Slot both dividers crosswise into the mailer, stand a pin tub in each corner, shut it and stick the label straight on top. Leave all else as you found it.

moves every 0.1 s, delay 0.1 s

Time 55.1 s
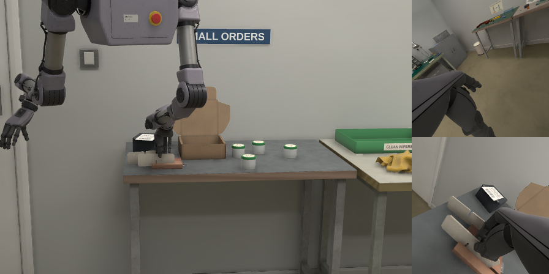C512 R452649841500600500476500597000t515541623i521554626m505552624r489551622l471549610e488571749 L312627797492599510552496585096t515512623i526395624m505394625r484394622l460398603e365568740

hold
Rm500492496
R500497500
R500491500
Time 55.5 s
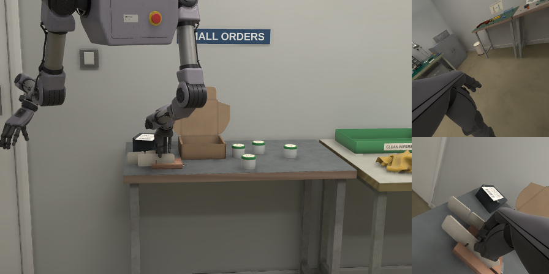C512 R452649841500600500476500597000t515540624i521553626m505552625r489550622l471549610e488571749 L312627797492599510552495585096t515512623i526395624m505394625r484394622l460398603e365568740

R500483500
R500476499
R500472499
R500471500500499500500
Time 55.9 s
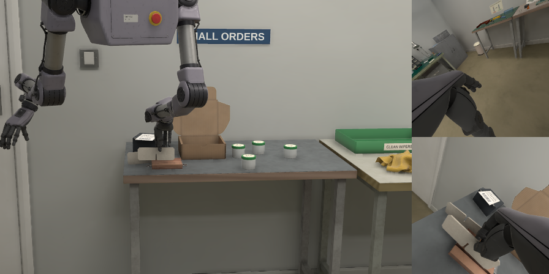C512 R452641841500600500476500597000t515540624i521553626m505552625r489549622l471549610e489570747 L312627797492599510552495585096t515512623i526395624m505394625r484394622l460398603e365568740

R497478502499494499500
R494488505499487499500
R491495508500480499500
R490498509500476499500
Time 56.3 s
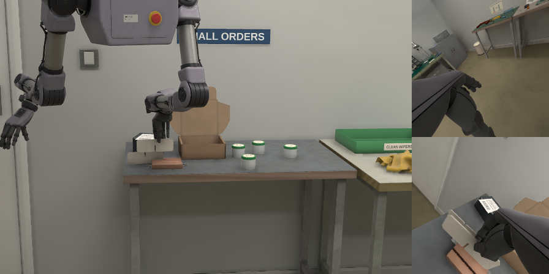C512 R450633842501600500463501593000t515540624i521553626m505552625r489549622l471549610e490569746 L312626797492599510552495585096t515512623i526395624m505394625r484394622l460398603e365568740

R489499509499474499500
R488500510499473499500
R488500510499472499500
R489500510499473499500
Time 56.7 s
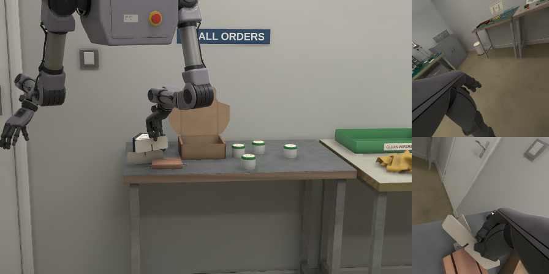C512 R445633846503600500430502571000t515540624i521553626m505552625r489549622l471549610e494571756 L312627797492599510552495585096t515512623i526395624m505394625r484394622l460398603e365568740

R489500510499473499500
R489500510499473499500
R488500509499473499500
R488500509499473499500
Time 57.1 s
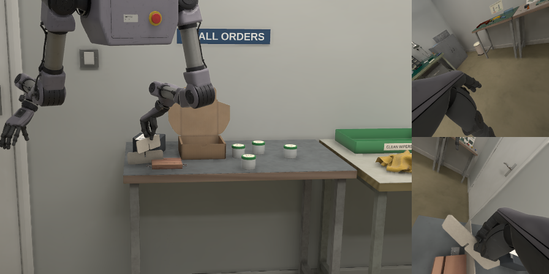C512 R440633851505600500407505536000t515540624i521553626m505552625r489549622l471549610e495573770 L312627797492599510552496585096t515512623i526395624m505394625r484394622l460398603e365568740

R489500509499474499500t505530484m500493496r500493497l500499500
R489500510499474499500
R490500509499476499500
R491500507500480499500
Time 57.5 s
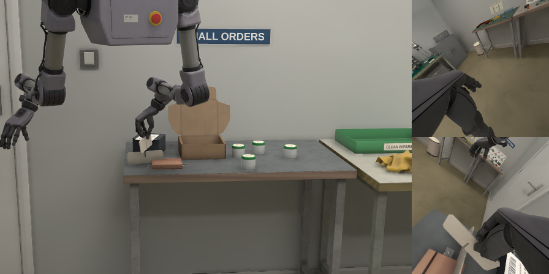C512 R434633855507600502401507492000t516540623i521553626m505551624r489548622l472548610e488573787 L312626797492599510552496585096t515512623i526395624m505394625r484394622l460398603e365568740

R493500505500486499500
R496501503499491500500
R498501502500495500500
hold
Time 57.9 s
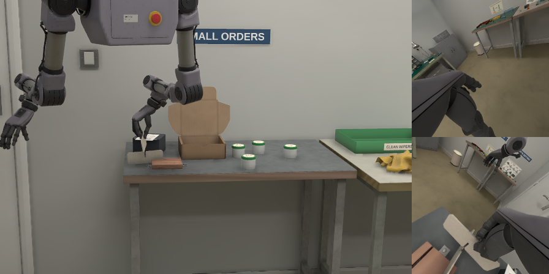C512 R432633857507600502403507477000t516540623i521553626m505551624r489548622l472548610e484573791 L312626797492599510552496585096t515512623i526395624m505394625r484394622l460398603e365568740

hold
hold
hold
hold
R501501501499499501500
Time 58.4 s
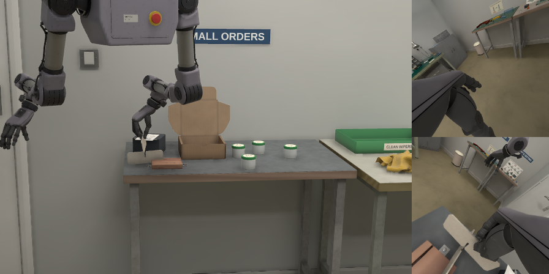C512 R432633857507600503403507476000t516540623i521553626m505551624r489548622l472548610e484573792 L312627797492599510552495585096t515512623i526395624m505394625r484394622l460398603e365568740

R501502502498497503500
R502503503497495506500t504530485m500494497r500494497
R502505503497494507500
R502508503497496505500
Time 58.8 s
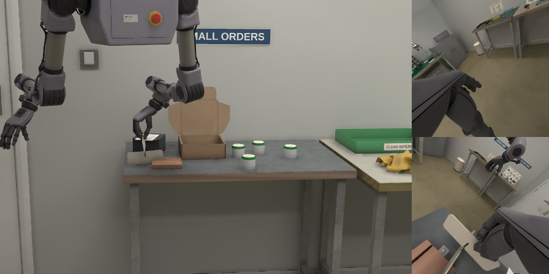C512 R433634857501600500404501471000t516540624i521553626m505551624r489548622l472548610e485572795 L312626797492599510552495585096t515512623i526395624m505394625r484394622l460398603e365568740

R501510501498498503500
R501512501
R501514500
R501514500
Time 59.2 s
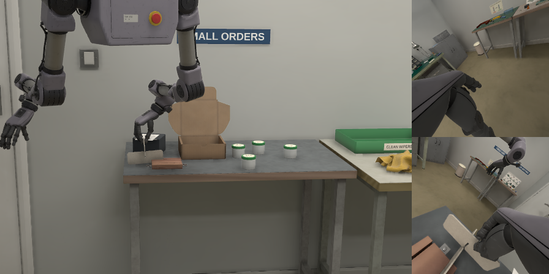C512 R433639858497600497405496468000t516540624i521553626m505551624r489548622l472548610e485571798 L312627797492599510552495585096t515512623i526395624m505394625r484394622l460398603e365568740

R501513500
R501513499500499500500
R501512499
hold
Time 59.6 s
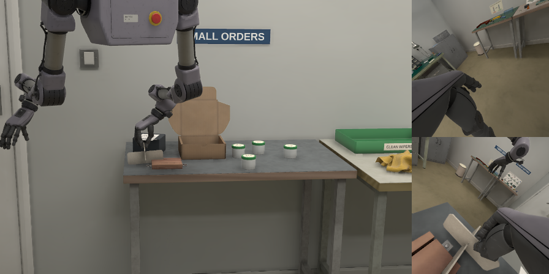C512 R433644858497600497406496467000t516540624i521553626m505551624r489548622l472548610e484571800 L312627797492599510552496585096t515512623i526395624m505394625r484394622l460398603e365568740

hold
hold
R500502499
Rt503530485m500495498r501493496
R500500499
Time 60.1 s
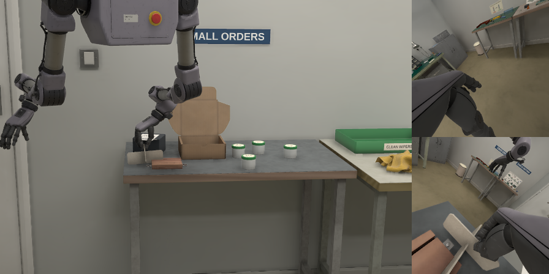C512 R433645858497600497406496467000t516540624i521553626m505551624r489548622l472548610e483571800 L312627798492599510552495585096t515512623i526395624m505394625r484394622l460398603e365568740

R500495499
R500490499
R500484500
R500478501
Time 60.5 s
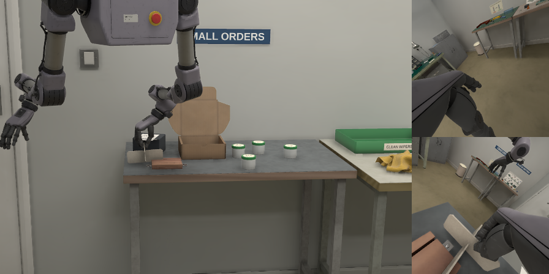C512 R433643858497600497406496467000t515540624i521553626m505551625r489548621l472548610e484571799 L312627797492599510552495585096t515512623i526395624m505394625r484394622l460398603e365568740

R500473502
R499472504501501500500
R497474510501501498500
R496476516502501497500
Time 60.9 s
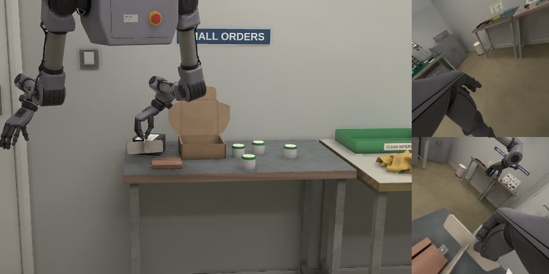C512 R433632859497600498405497468000t515540624i521553626m505551625r489548621l472548610e488571798 L312627797492599510552495585096t515512623i526395624m505394625r484394622l460398603e365568740

R495477519503501498500
R497479518502501497500
R498483513501502498500
R498488508501501499500
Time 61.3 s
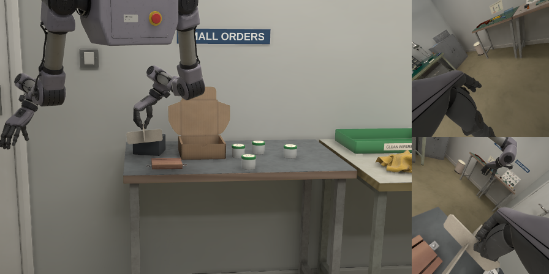C512 R432622866501600501405502469000t515540624i521553626m505551625r489548621l472548610e485569803 L312627797492599510552496585096t515512623i526395624m505394625r484394622l460398603e365568740

R500495503501500499500
hold
hold
B500499499
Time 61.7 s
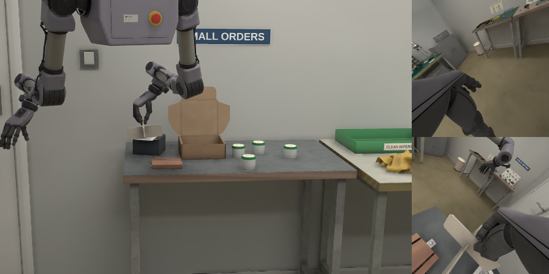C512 R431619868503600503405503470000t515540624i521553626m505551625r489548621l472548610e485569804 L312626797492599510552496585096t515512623i526395624m505394625r484394622l460398603e365568740

B502491492
B505478479
B507464465
B509453455
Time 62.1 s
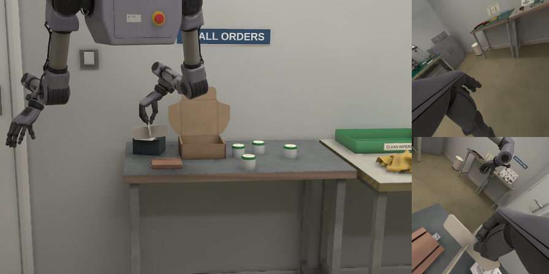C512 R441619873503600503403503474000t515540624i521553626m505551625r489548621l472548610e490569806 L319626807492599511555495583096t515512623i526395624m505394625r484394622l460398603e368568745

B510446449
B510445448
B509449452
B508459460
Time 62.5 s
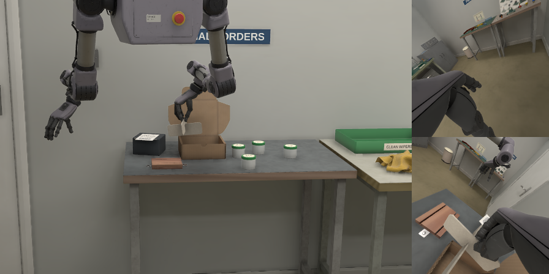C512 R481619887503600502401503489000t515540624i521553626m505551625r489548621l472548610e517569812 L350627840494599512568495574096t515512623i526395624m505394625r484394622l460398603e387568771

R498500499 B506472472
B503486486
hold
hold
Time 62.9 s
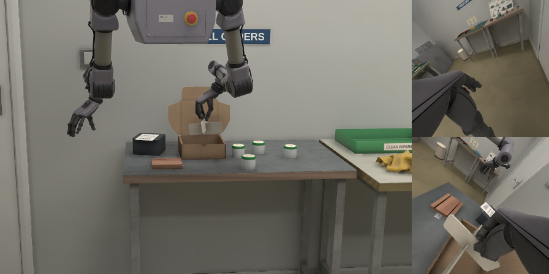C512 R500619890503600502400503497000t515540624i521553626m505551625r489548621l472548610e534569814 L366627854495599512573496569096t515512623i526395624m505394625r484394622l460398603e401568784

hold
hold
hold
hold
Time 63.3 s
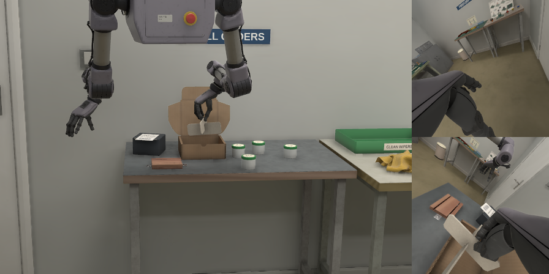C512 R499619890503600502400503496000t515540624i521553626m505551625r489548621l472548610e533569814 L365627853495599512573496569096t515512623i526395624m505394625r484394622l460398603e400568784

R499500501500502500500
R499501501500506499500
R498502501499511498500
R497503502499514498500
